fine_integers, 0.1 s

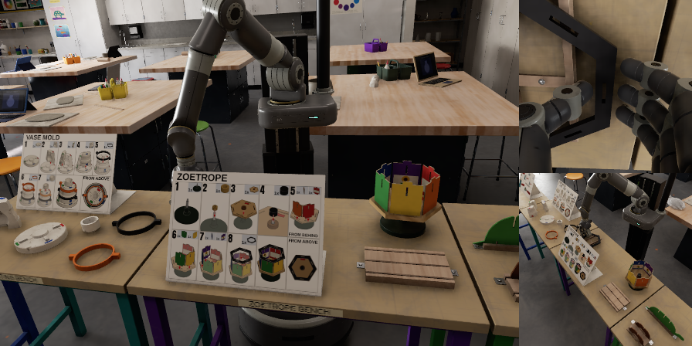R 352 -348 34, 0 0 -100, -19 -98 0, 27, tips 0 -26 176, 30 24 178, 0 24 178, -30 25 178. Base. Camera 1516 -49 673, -91 -5 -40, -2 100 -7
35220,-34846,3391,-31265,3064,61,2703,0,-2623,17575,3035,2416,17832,0,2411,17801,-3034,2450,17812,0,0,0

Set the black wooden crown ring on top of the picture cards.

35282,-34867,3145,-31285,3069,-6,2722,0,-2637,17571,3034,2424,17827,0,2420,17795,-3034,2459,17807,7,5,1
